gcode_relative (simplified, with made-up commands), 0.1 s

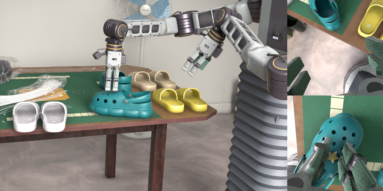R 659 -352 117, 4 -1 -100, -20 -98 0, 25. L 408 -136 227, 34 -37 -86, -72 -70 1, 112. Camera 1184 1325 585, -36 -89 -28, -93 36 6

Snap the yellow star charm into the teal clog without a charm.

T1 G91 G1 X-0.5 Y-0.5 Z-2.4 A-0.2 B0.0 C0.1 S0.0
